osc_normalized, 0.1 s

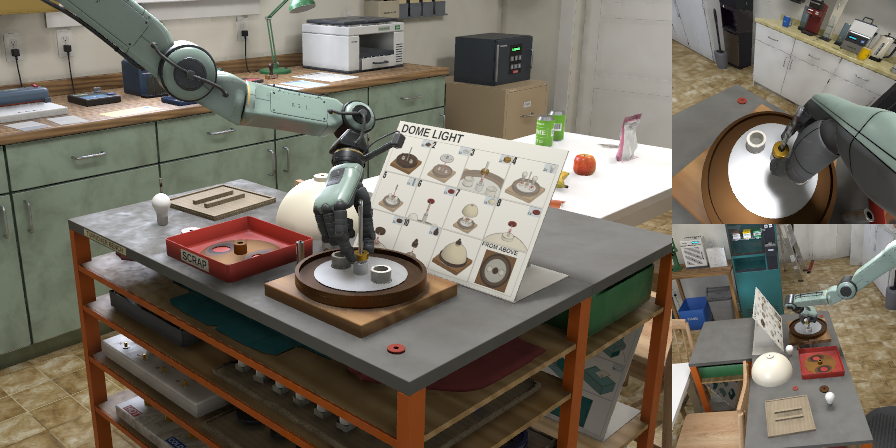R 651 -154 93, 19 -28 -94, -82 -58 0, 22, tips 19 28 148, 20 85 150, 8 52 88, -14 49 79. Base. Camera 148 -1456 606, 32 90 -31, 94 -33 -1

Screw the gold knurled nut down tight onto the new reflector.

[-0.002, 0.001, 0.000, 0.000, 0.000, 0.014, 0.63, 0.000, 0.000, 0.000, 0.000, 0.000, 0.000, 0.000, 0.000, 0.000, 0.000, 0.000, 0.000, 0.000, 0.000, 0.000]
